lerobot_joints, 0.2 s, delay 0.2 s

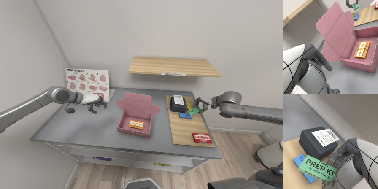R joints 22 92 -55 115 53 -24 43, 538 -487 111, -2 7 -100, 98 18 0, 35, tips 14 24 134, 25 75 136, 7 77 135, -11 76 131. L joints 39 67 -41 105 -90 52 156, 556 212 192, 5 -7 -100, -53 84 -8, 30, tips 13 -19 134, 16 -83 135, 6 -47 80, -11 -43 71. Torso joints 779. Base. Head -7 42. Camera 137 -11 683, 73 -9 -68, -12 -99 0
{"right_j1.pos": 21.8, "right_j2.pos": 92.2, "right_j3.pos": -54.7, "right_j4.pos": 114.6, "right_j5.pos": 52.8, "right_j6.pos": -24.1, "right_j7.pos": 43.5, "right_grip.pos": 34, "right_thumb_x.pos": 14.3, "right_thumb_y.pos": 24.5, "right_thumb_z.pos": 134.1, "right_index_x.pos": 24.6, "right_index_y.pos": 75.1, "right_index_z.pos": 135.6, "right_middle_x.pos": 6.7, "right_middle_y.pos": 76.5, "right_middle_z.pos": 134.9, "right_ring_x.pos": -11.2, "right_ring_y.pos": 76.1, "right_ring_z.pos": 131.1, "left_j1.pos": 38.6, "left_j2.pos": 67.2, "left_j3.pos": -40.8, "left_j4.pos": 104.9, "left_j5.pos": -89.8, "left_j6.pos": 51.7, "left_j7.pos": 156.5, "left_grip.pos": 29, "left_thumb_x.pos": 13.4, "left_thumb_y.pos": -18.7, "left_thumb_z.pos": 133.7, "left_index_x.pos": 16.2, "left_index_y.pos": -83.0, "left_index_z.pos": 135.3, "left_middle_x.pos": 6.2, "left_middle_y.pos": -46.6, "left_middle_z.pos": 80.1, "left_ring_x.pos": -11.1, "left_ring_y.pos": -43.2, "left_ring_z.pos": 71.4, "t1.pos": 778.6, "forward.pos": 0.0, "left.pos": 0.0, "turn_left.pos": 0.0, "pan.pos": -6.9, "tilt.pos": 42.3}

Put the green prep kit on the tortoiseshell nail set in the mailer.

{"right_j1.pos": 18.0, "right_j2.pos": 91.5, "right_j3.pos": -51.4, "right_j4.pos": 127.2, "right_j5.pos": 44.3, "right_j6.pos": -28.3, "right_j7.pos": 51.3, "right_grip.pos": 20, "right_thumb_x.pos": 13.3, "right_thumb_y.pos": 38.6, "right_thumb_z.pos": 131.1, "right_index_x.pos": 23.7, "right_index_y.pos": 66.1, "right_index_z.pos": 133.6, "right_middle_x.pos": 6.7, "right_middle_y.pos": 74.7, "right_middle_z.pos": 135.0, "right_ring_x.pos": -11.2, "right_ring_y.pos": 73.4, "right_ring_z.pos": 130.3, "left_j1.pos": 38.6, "left_j2.pos": 67.2, "left_j3.pos": -40.8, "left_j4.pos": 104.9, "left_j5.pos": -89.9, "left_j6.pos": 51.7, "left_j7.pos": 156.5, "left_grip.pos": 29, "left_thumb_x.pos": 12.9, "left_thumb_y.pos": -18.8, "left_thumb_z.pos": 133.7, "left_index_x.pos": 16.2, "left_index_y.pos": -82.8, "left_index_z.pos": 135.3, "left_middle_x.pos": 6.2, "left_middle_y.pos": -46.6, "left_middle_z.pos": 80.2, "left_ring_x.pos": -11.1, "left_ring_y.pos": -43.4, "left_ring_z.pos": 71.9, "t1.pos": 778.5, "forward.pos": 0.0, "left.pos": 0.1, "turn_left.pos": 0.0, "pan.pos": -6.7, "tilt.pos": 42.4}
